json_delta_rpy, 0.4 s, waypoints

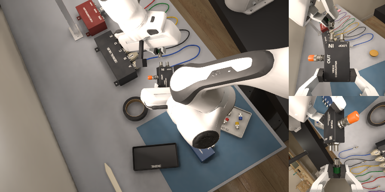R 558 -67 294, -34 26 -90, 76 -49 -43, 13. L 576 41 243, 5 -87 -50, -92 15 -37, 48. Camera 689 446 1096, -4 -43 -90, -93 34 -12

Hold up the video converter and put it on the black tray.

{"right": {"position": {"x": 1.3, "y": 4.8, "z": -2.2}, "rotation": {"roll": 0.2, "pitch": 0.6, "yaw": 0.0}, "grip": 0.00}, "left": {"position": {"x": 0.2, "y": 0.4, "z": 0.2}, "rotation": {"roll": -0.1, "pitch": 0.0, "yaw": 0.1}, "grip": 0.47}}
